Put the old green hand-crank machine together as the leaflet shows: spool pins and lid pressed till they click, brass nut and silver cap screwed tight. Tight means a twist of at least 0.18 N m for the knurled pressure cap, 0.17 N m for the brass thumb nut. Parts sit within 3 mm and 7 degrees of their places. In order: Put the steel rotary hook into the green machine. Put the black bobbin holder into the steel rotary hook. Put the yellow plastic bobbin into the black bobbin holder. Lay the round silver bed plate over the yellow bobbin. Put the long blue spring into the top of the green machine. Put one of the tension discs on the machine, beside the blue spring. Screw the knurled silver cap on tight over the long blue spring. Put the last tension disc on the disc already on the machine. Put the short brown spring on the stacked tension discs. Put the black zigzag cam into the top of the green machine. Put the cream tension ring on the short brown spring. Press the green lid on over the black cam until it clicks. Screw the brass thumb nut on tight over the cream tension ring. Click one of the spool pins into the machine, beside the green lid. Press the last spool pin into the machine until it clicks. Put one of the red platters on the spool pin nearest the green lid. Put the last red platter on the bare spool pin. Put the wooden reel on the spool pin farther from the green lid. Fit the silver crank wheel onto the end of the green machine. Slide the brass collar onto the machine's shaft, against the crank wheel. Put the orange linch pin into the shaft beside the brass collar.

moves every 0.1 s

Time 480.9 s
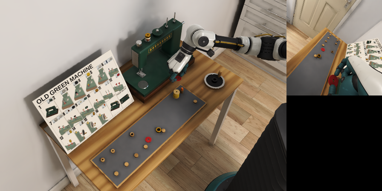C553 R538756471500600500425500434014t517526607i517566608m506545563r490542557l478542552e632715473

R500474539500519500500
R500472541500520500500
R500472541499520500500
R500472542500520501500
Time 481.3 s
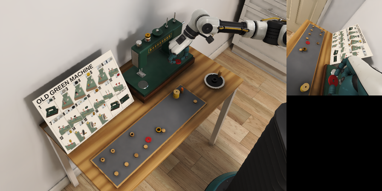C553 R538745488500600499409500458014t517526607i517566608m506545563r490542557l478542552e637702483

R501472542500520500500
R501472542500520500500
R501472543500521500500
R500472542500521500500
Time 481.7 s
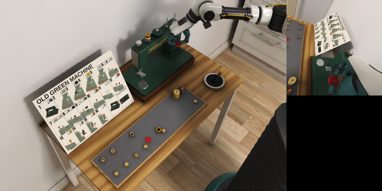C553 R539735505500600499401500485014t517526607i517566608m506545563r490542557l478542552e640689489

R499473543500521500500
R496474542500520500500
R491478543500520500500
R487481542501520500500
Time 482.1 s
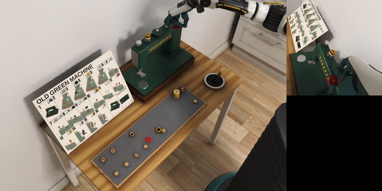C553 R537726521499600498401499510014t517526607i517566608m506545563r490542557l478542552e635689489

R484484541501520500500
R483487538501519500500
R485492531500515500500
R487498524500512500500
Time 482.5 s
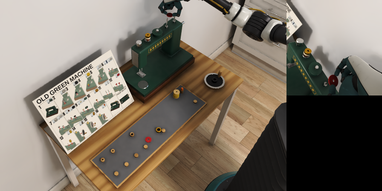C553 R530721539498600497407499537014t517527607i517566608m506545563r490542557l478542552e614692481

R492502514501508500500
R497505505
R501504500
hold
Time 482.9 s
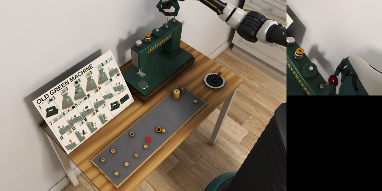C553 R528723542498600498409499542014t517527607i517566608m506545563r490542557l478542552e607690477

R501498498
hold
hold
hold
hold
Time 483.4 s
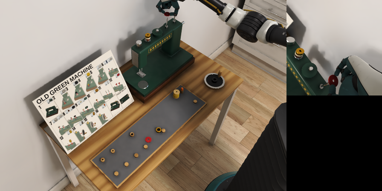C553 R528723542498600499409499542014t517527607i517566608m506545563r490542557l478542552e607690477

R503498497
hold
R503497497
hold
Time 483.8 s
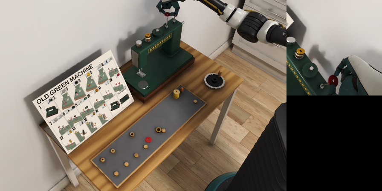C553 R529723542498600499409499542014t517527607i517566608m506545563r490542557l478542552e608690478

hold
hold
R502501499
R502504499
R502507498
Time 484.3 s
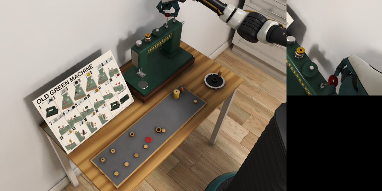C553 R529725542498600498409499542014t517527607i517566608m506545563r490542557l478542552e608690478

R502509498
R502511498
R501513498
R501517498
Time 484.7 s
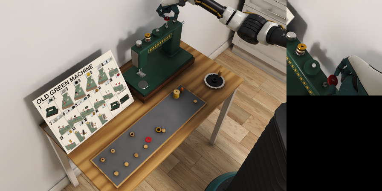C553 R529730542498600498409499542014t517527607i518566608m506545563r490542557l478542552e608692477

R502521498
R502521498i501496499r500501500
R502519498t499501499i500497500m500500502r500501501l500499501
R501512498m500499503r500500502l501499502
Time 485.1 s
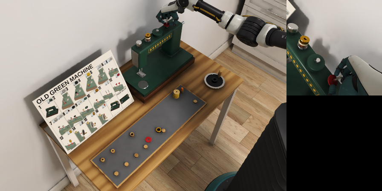C553 R529739542498600498409499542013t517527606i517566609m506545564r490542557l478541552e608694476

R502506497i500497499m500499503r500499502
Rm500500502r500499502
hold
hold
Rt500501499m500500501l500500501
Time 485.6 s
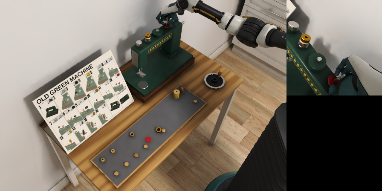C553 R529740542498600499409499542013t517527606i517566608m506544567r490541560l479541554e608695475

R502497498i500499500m500499500l500500501
Rt500499500i500501500m500500499l500500499
Rt500496500i500503500m500500499l500500499
R501494498t499494501i499506500
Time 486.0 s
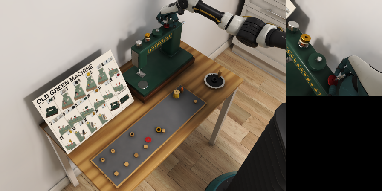C553 R529740542498600498409499542015t517525606i517567609m506544566r490541560l478541554e608695475

R502489498t499495500i499507499m500500504r500500502l500500502
R502481498t500498500m500500506r500499504l500500503
R502476498i500502499m500500506r500499505
R502472497r500499503
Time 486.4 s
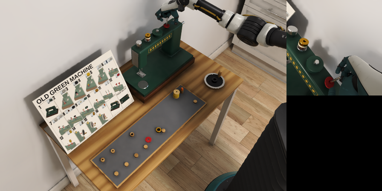C553 R529735542498600499409499542023t516521606i516574608m506544572r490540563l478541556e608693476

R503472494m500500502r500500502l500500502
R506475485500499500500
R508482474500498500500r500500501
R510491461500496500500r500500501l501499501
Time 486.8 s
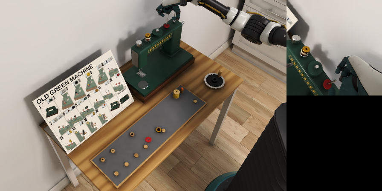C553 R530726537498600499409499541023t517521607i517574607m506544574r490540565l478541558e615695480

R509501451500495500500l501499501
R504511446500494499500
R498519447499494499500
R492525448499494500500
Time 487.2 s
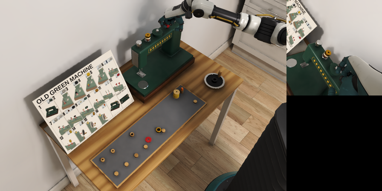C553 R531730517499600499406499534023t517521607i517574607m506544574r490540566l479540559e628700482

R489528451500494500500
R489528451500494500500
R489528451500494500500
R489528451500494500500
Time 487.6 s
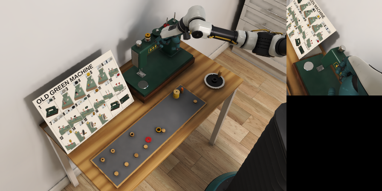C553 R526741498499600499403499526023t517521607i517574607m506544574r490540566l479540559e627712473

R488529451500494500500
R488528452500494500500
R489528452500494500500
R489528451500494500500
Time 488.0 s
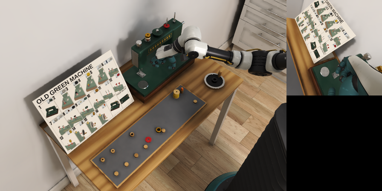C553 R521754478499600499402499518023t517521607i517574607m506544574r490540566l479540559e622724458

R489528451500494500500
R489528452500494500500
R489528452500494500500
R488529451501494500500
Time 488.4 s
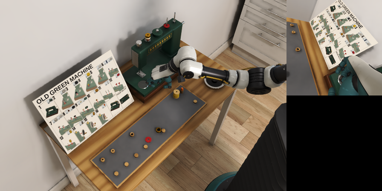C553 R516766459500600499400500510023t517521607i517574607m506544574r490540566l479540559e617732440

R488529451501494500500
R489528452500495500500
R489528452500495500500
R489527452500494501500
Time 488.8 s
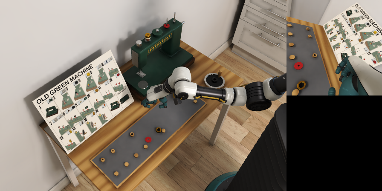C553 R511778440500600500400500502023t517521607i517574607m506544574r490540566l479540559e613735424

R489528452500494501500
R490528454500495500500
R491527457501495500500
R493526467501496500500
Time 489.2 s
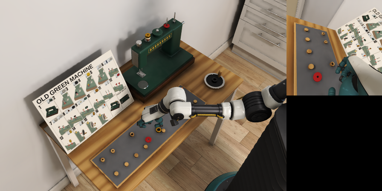C553 R507789423500600500400500495023t517521607i517574607m506544574r490540566l479540559e608733411

R495524477500497501500
R498517489
R500511496
R501504499
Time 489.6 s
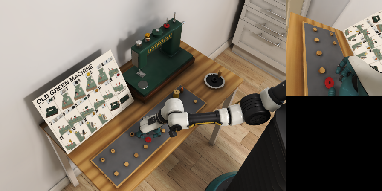C553 R505798415500600500400500491023t517521607i517574607m506544574r490540566l479540559e605731408

hold
hold
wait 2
R501499500
R500499501
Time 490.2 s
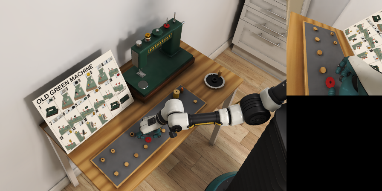C553 R505799415500600500400500491023t517521607i517574607m506544574r490540566l479540559e605731408

hold
hold
hold
R501501500
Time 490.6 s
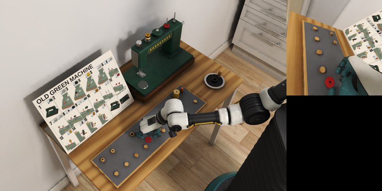C553 R504799416500600500400500491023t517521607i517574607m506544574r490540566l479540559e605731408

R501504500
R501508499
R501509499
R501508499
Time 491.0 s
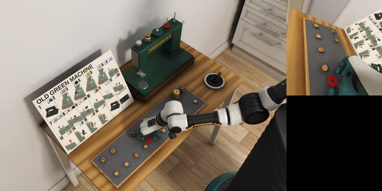C553 R505803416500600500400500491023t517521607i517574607m506544574r490540566l479540559e604730408

R501505499500500500500
R501502499
hold
hold
R501499500t501505500i501495500
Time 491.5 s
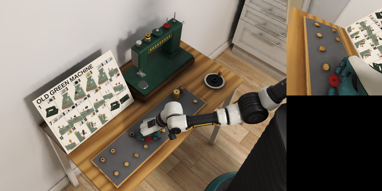C553 R505804416500600500400500491023t517521607i517573607m506544574r490540566l479540559e603730408

R500500499
Ri500495500
R501499499t500502500i500495501
hold
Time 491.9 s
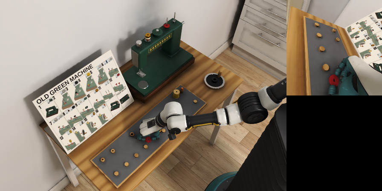C553 R504804416500600500400500491014t517526607i517567608m506544574r490540566l479540559e603730408

Rt500502500i501495500
Rt500499499i500499499
Rt500502498i500497498m500500498r500500498l500500499
Rm500500497r500500497l500500497
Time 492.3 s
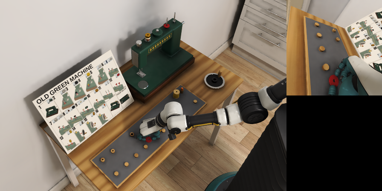C553 R504804416500600500400500491014t517525606i517566607m506544573r490540566l479540559e603730408

Rt500504499i500496499m500500497r500500497
R501495499i501495499m500500497r500500497l501501498
R501491499m500500497r500500497l501501498
R501483501m500500497r500500497l501501498
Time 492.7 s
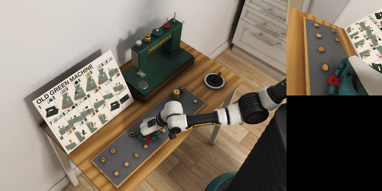C553 R505803416500600500400500491014t517526607i518566608m506544569r490540561l479541555e603730408

R502476504500501500500
R505471514500503500500m500500497r500501497l500500498
R508470523500505500500
R512469534500506500500m500500497l500500498
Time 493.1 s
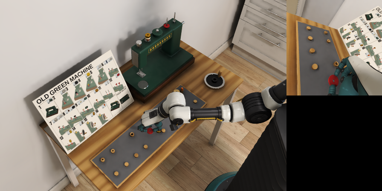C553 R507792423500600500400500496013t517527607i518566608m506544565r490541558l479541553e608733411

R514468541500508500500
R515468545500508500500m500501498r500501499l500501499
R515468546500509500500
R515469545500509499500
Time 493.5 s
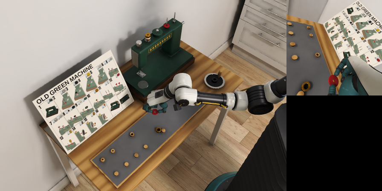C553 R513780441499600500400500508014t517527607i518566608m506545563r490542557l478542552e614736422

R515469544500509499500r499501499
R515468545500508500500
R515468545500508500500
R515469545500508500500
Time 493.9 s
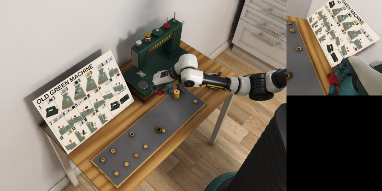C553 R518769458500600500402500518014t517527607i518566608m506545563r490542557l478542552e619734437

R515469545500509500500
R516468545501509500500
R515468545501509500500
R515468545500509499500
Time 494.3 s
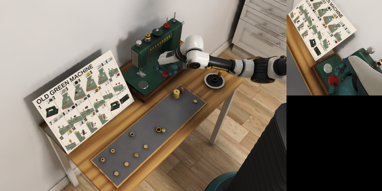C553 R525755479500600500405500532014t517527607i518566608m506545563r490542557l478542552e624728454

R515468545500509499500
R516468545500508500500
R515468545500508500500
R515468545500509500500
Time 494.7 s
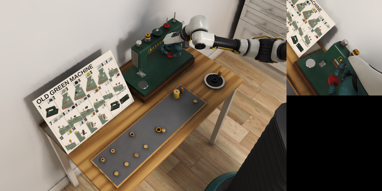C553 R531743497500600500410500543014t517527607i518566608m506545563r490542557l478542552e630716471

R515468546500509500500
R515469545501509500500
R515468545501509500500
R515468545500509500500
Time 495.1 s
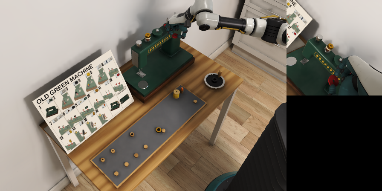C553 R537731516500600500416500554014t517527607i518566608m506545563r490542557l478542552e635700484

R515468545500508500500
R513471546500508500500
R509474547501509500500
R503482546501509501500
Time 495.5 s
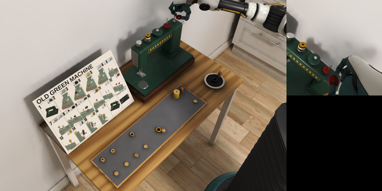C553 R542721533500600500422500563014t517527607i518566608m506545563r490542557l478542552e635689489

R497491544501508500500
R494499538500506500500
R492506529500505499500
R494508518
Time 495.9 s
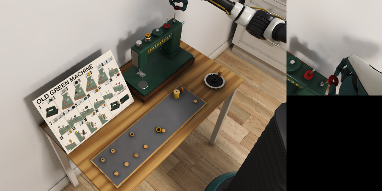C553 R540721551500600499429501570014t517527607i518566608m506545563r490542557l478542552e618692482

R497508506
R500505500
hold
hold
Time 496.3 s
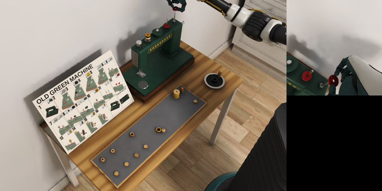C553 R539723552500600500429500570014t517527607i518566608m506545563r490542557l478542552e614691480

hold
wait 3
R502498497
hold
hold
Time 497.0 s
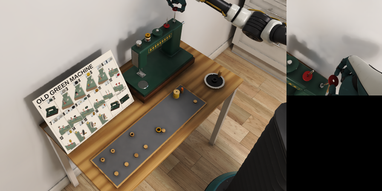C553 R539723552500600500429500570014t517527607i518566608m506545563r490542557l478542552e614692480

R502500498498501503500
R502503499496501505500
R503507499495500506500
R503509499495500506500
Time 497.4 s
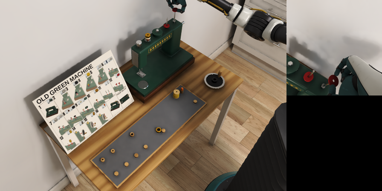C553 R539725552495600496429499571014t517527607i518566608m506545563r490542557l478542552e617692482

R502512498
R501513498
R501517497t501503499
R501520498
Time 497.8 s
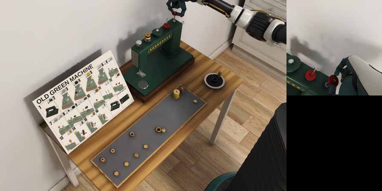C553 R539730552492599493430499571014t517527607i518566608m506545563r490542557l478542552e618694482

R502521498
R502518498
R502512498
R501506498
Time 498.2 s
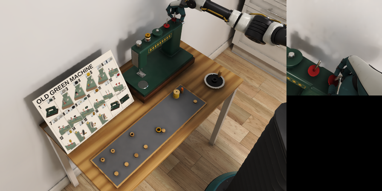C553 R539739552492599493429499571014t518526607i518566608m506545563r490542557l478542552e617696480

R501501498
hold
hold
hold
R502497498t500501499i500498499
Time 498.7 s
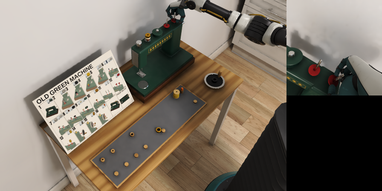C553 R539740552492599493430499571014t518526607i518566608m506545563r490542557l478542552e617696480

Rt499500500i500499500
Rt500498500i500502500
R502496498t500495500i500505500
R502493498t499492501i499509500m500499503r500500502l500499501
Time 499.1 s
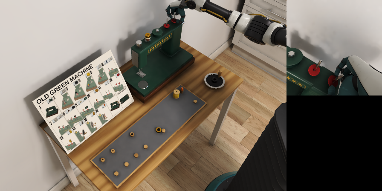C553 R539740552492599493430499571019t518523607i518569608m506545563r490542557l478542552e617696480

R502489498t499495500m500499506r500499504l500498503
R502482498t499498499m500500506l501497504
R501476497t499500499m500500506r501497504l501499505
R502473496m500500505r501498504
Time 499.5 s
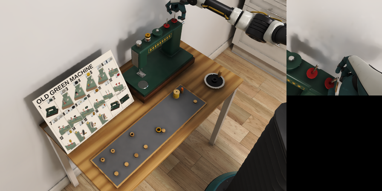C553 R539733552492599493430499571025t517519607i517575608m506544571r490540562l479539557e618695481

R503472494r500499503l500501503
R507476485500501500500m500500502l500500502
R511482474r500501502
R513493466501502499500
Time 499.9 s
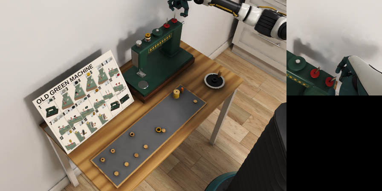C553 R541726547492599494430499572025t516519606i517575608m506544574r490540565l478539559e628692486

R512501463
R509510461500502499500
R506521459500502499500
R503531456500503498500
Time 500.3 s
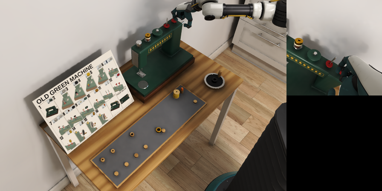C553 R545732530493600496433499574025t516519606i517575608m506544574r490540566l478539559e643684491

R500537456500503498500
R498539458500503499500
R498541458501502499500
R499540458501503498500
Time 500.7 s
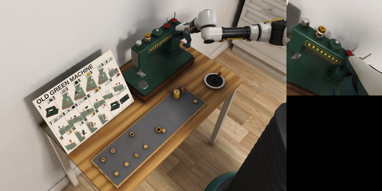C553 R544746515495600496435499576025t516519606i517575608m506544574r490540566l478539559e643703483

R499541457501503498500
R498540458501503498500
R498541458501503498500
R498540459501503498500
